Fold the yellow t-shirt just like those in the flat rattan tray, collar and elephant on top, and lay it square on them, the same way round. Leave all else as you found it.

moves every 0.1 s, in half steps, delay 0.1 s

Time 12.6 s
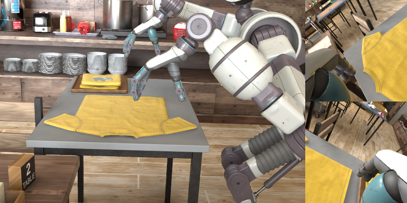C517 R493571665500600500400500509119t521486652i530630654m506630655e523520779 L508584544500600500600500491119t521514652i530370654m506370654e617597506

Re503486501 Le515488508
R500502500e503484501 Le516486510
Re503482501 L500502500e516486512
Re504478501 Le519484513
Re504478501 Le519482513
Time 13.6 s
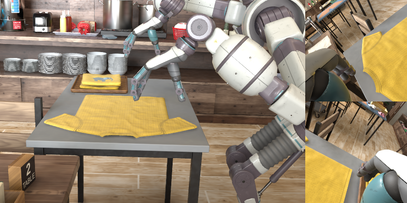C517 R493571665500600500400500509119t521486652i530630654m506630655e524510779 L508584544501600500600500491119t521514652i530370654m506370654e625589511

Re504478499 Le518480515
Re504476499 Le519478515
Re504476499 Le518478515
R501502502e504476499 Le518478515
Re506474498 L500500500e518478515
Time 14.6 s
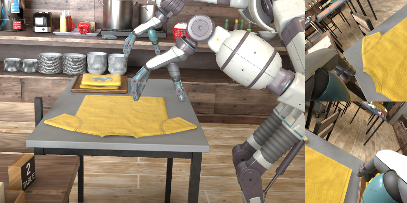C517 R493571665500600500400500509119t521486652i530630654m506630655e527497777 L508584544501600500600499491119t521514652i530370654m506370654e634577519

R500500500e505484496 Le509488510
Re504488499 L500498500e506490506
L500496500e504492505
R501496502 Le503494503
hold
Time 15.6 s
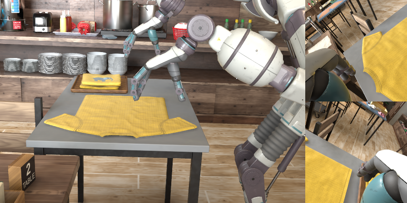C517 R494572665500600500400500509119t521486652i530630654m506630655e528494777 L508585544501600500600499491119t521514652i530370654m506370654e635575521

R500500500e506480494 Le510484511
Re510476492 Le511482515
R500502500e512470492 Le512478517
Re515468489 Le514476518
Re517468488 Le514476518
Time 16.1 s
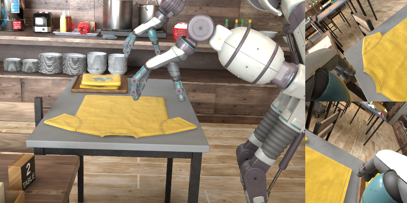C517 R493571665500600500400500509119t521486652i530630654m506630655e531487775 L508585544501600500600499491119t521514652i530370654m506370654e638570524

Re520468489 Le512476517
R501500502e520470489 L502500499e509480516
R501498502e518474490 L500498500e506484513
R501496502e513478494 L500496500e505490509
R500496500501500502500e507488496 Le502494506
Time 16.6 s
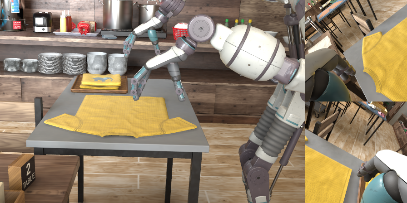C517 R494571665500600500400500509119t521486652i530630654m506630655e535480772 L508584544501600500600499491119t521514652i530370654m506370654e640565528

hold
hold
hold
R500496500
hold
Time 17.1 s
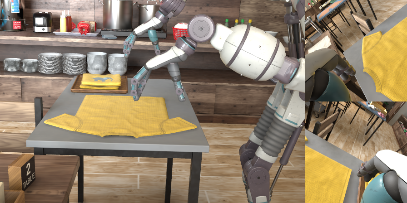C517 R493571665500600500400500509119t521486652i530630654m506630655e535480772 L508584544501600500600499491119t521514652i530370654m506370654e640565528

Rt500501500i500499500m500499500 Lt500499500i500501500m500501500
R500502500t500504501i500496501m500495500 L501500504t500496501i500504501m500505500
R503506501t500508501i500493501m500492500 L505504509t500492501i500507501m500508500
R505512503500498500500t500510501i500491501m500490500 L508508512500498500500t500490501i500509501m500510500
R507512502t500511500i500490500m500489500 L509508514t500489500i500510500m500511500
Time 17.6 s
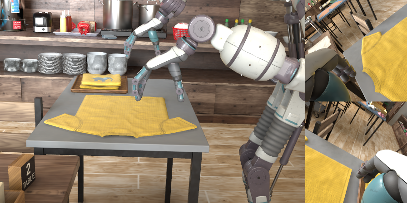C517 R494573665500600500400500509107t522495653i530622655m506622654e535481772 L509585546501600500600499491107t522505653i530378655m506378654e641566529

R507514502t500510500i500490500m500489500 L512510517t500490500i500510500m500511500
R509516501t500510500i500490500m500489500 L513512519t500490500i500510500m500511500
R509522503500498500500t500510500i500490500m500489500 L516514522501498502500t500490500i500510500m500511500
R512524505t500511500i500489500m500489500e501510504 L517516526t500489500i500511500m500511500
R513528506500498500500t500511500i500490500m500489500e501510502 L520520529500498500500t500489500i500510500m500511500
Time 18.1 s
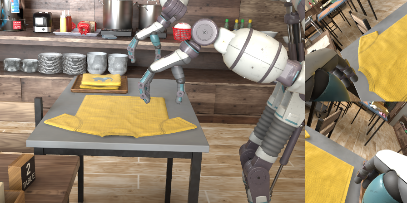C517 R496578666500600500400500508074t522511653i530605655m506605654e536484773 L512589551500600500600500493074t522489653i530395655m506396654e645568532

R514530504500498500500t500510500i500490500m500489500 L521520533500498500500t500490500i500510500m500511500
R516534503500496500500t500510500i500490500m500489500 L524524536500496500500t500490500i500511500m500511500
R518538505t500509500i500489500m500489500 L528526539t500491500i500511500m500511500
R521540506500496500500t500509500i500494500m500495500 L528526541500496500500t500491500i500506500m500505500
R521542506t500503500i500494500m500495500e504522501 L529528543t500497500i500505500m500505500
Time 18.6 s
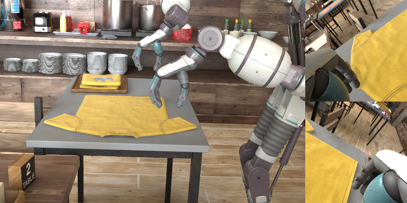C517 R500586667500600500400500505043t522526653i530589655m506588655e537490774 L519595560500600500600500495043t522474653i530411655m506412654e652572538

R520542504500496500500t500503500 L529530545500496500500t500497500i500503500
R520544504500496500500t500499500i500498500m500499500 L529530545t500501500i500502500m500501500
R521546506t500505499i500496499m500498499 L531532545500498500500t500495499i500505499m500502499
R521544506500498500500t500501500i500499500m500499500e503526503 L531528543500496500500t500499500i500501500m500501500
R518540505500496500500t500501500i500499500 L529526543t500499500i500501500
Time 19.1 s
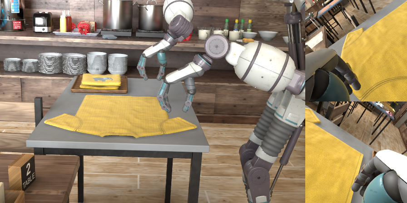C517 R505597669500600500400500503035t522530653i530584654m506585654e538496774 L526602571500600500600500498035t522470653i530416654m506415654e660576547

R518540505t500505499i500497499m500499500 L528528541500496500500t500499500i500498500m500499500
R516536505500496500500t500501500i500501500m500501500 L525526538m500499500
R516534505m500501500 L524522534
R514532504500498500500e504516499 L521520531500498500500
R514530504500498500500e501514497 L519520527
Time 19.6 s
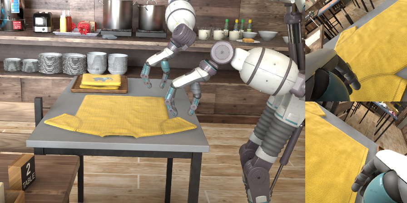C517 R510607670500600500400500500035t521530653i530585655m506586654e539502775 L533608580500600500600500500035t522470653i530414654m506414654e667579555

R509522503 L516516524
R511522503 L516516522502498499500
R507516502500498500500 L513512519
R507514502 L509510516500498500500
R507514502 L508510512
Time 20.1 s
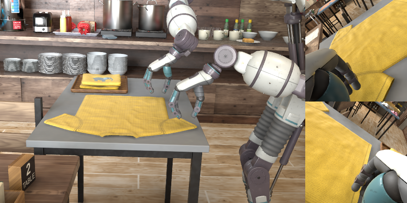C517 R512611670500600500400500498035t521530653i530586655m506586654e540505775 L536612585500600500600500502035t522470653i530414654m506414654e671580560

R505512503 L508508512
R503508501
L503502503
hold
hold
R500504500 L499504498
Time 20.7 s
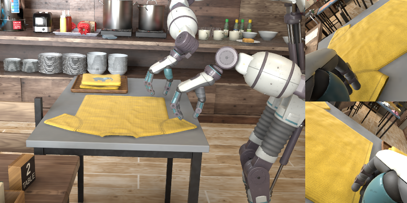C517 R513613670500600500400500498035t521530653i530586655m506586654e540507775 L537613587500600500600500502035t522470653i530414654m506414654e673581561

R502510499 L499510496
R504516499501500502500e500508494 L501518496499500498500
R503518497499498504500e499512492 L500520494
R503516497e500512494 L500518494501498497500
R502516499e501512497 L501514496
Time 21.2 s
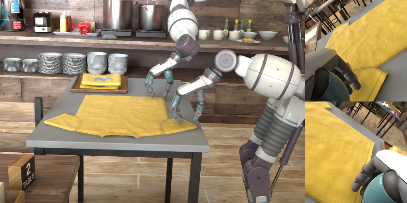C517 R513617670498600500400498497035t521530653i530586655m506586654e540509774 L537617586501600500600499502035t522470653i530414654m506414654e673580561

R500506500501500502500 L499506498
hold
hold
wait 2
R501502502 L500502500
R501506502 L500506500
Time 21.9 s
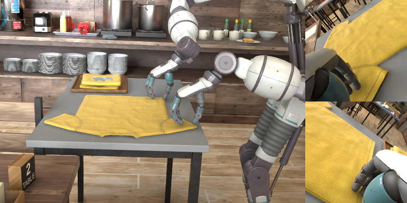C517 R513617670498600500400498497035t521530653i530586655m506586654e540510773 L537618586501600501600499503035t522470653i530414654m506414654e673581562

R500508500 L500508500
R500506500 L500506500
R500506500 L500506500
L500506500
L501508502
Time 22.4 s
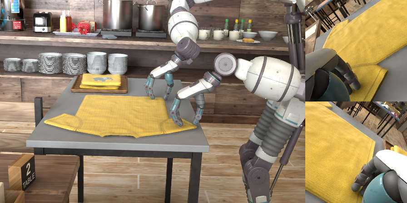C517 R513618670498600500400498497035t521530653i530586655m506586654e540510773 L537619586501600501600499503035t522470653i530414654m506414654e674581562

L500506500
hold
L500504500
hold
Rt500499501
Lt500501501
R498506501499500498500t500502500i500496500m500497500 L498504501t500498500i500503500m500503500
R496506501501500496500t500505500i500495500m500495500 L496504499t500496500i500504500m500505500
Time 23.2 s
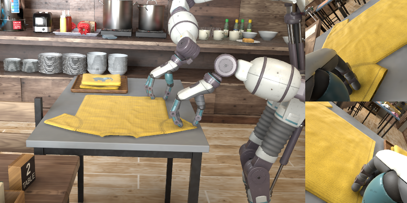C517 R514618670498600500400498497034t521531653i530585655m506585654e540510773 L537620586501600500600499503034t521469653i529415654m506415654e674581562

R492506501501500496500i500494500 L496506499t500495500i500504500
R492504501500502494500t500505500i500494500m500496500 L494506500i500504500m500505500
R494504500500502494500t500505500i500495500m500496501 L494506500t500496500i500504500m500504500
R494506500t500504500i500494500m500496501 L494506500t500496500i500504500m500504500
R496506499t500505500i500494500m500496500 L494506500t500496500i500504500m500505500
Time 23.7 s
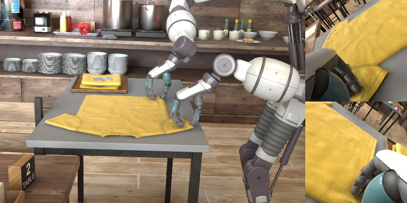C517 R512618670502600500400502498018t521538653i530576655m506577654e540509773 L536620586501600500600499503022t521464653i529421654m506422654e672581562

R496506501t500505500i500494500m500495500 Lt500496500i500504500
R496506501t500505500i500494500m500496500 L496506499t500495500i500504500m500505500
R496504501t500505500i500494500m500496501 L494506500t500495500i500504500m500505500
R496504499t500505500i500494500m500496501 L494506500t500495500i500504500m500505500
R494506500t500505499i500493499m500495500 L494506500t501495500i500504500m500505500
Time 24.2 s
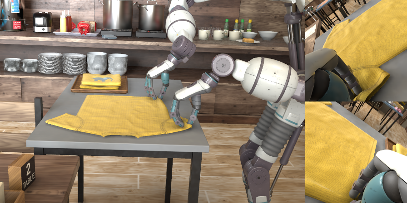C517 R511618670502600500400502498004t522545654i530567655m506570655e540509773 L535620586501600500600499503009t521458653i529428654m506429654e671582562

R494506500t500506500i500493499m500495500 L496506499t501495500i501504500m500505500
Rm500495500 L496506499t501495500i501504500m500505500
R496504501t500502499i500499499m500495500 L496506499t500495500i500504500m500505500
R496506501m500495500 Lt500495500i500504500m500505500
Rt500513497i500492498m500499499 L498506501t500494500i500505500m500505500
